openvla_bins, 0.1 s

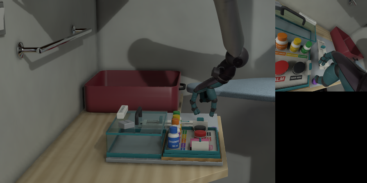R 238 73 1639, 3 97 24, -81 -12 58, 42, tips 15 18 125, 24 75 126, 7 75 125, -10 40 65, -22 39 59. Base. Camera 541, -2 -97 -23

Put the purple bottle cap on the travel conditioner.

132 134 131 128 123 127 113 128 128 128 128 128 128 128 128 128 128 128 128 128 128 128 128 128 128
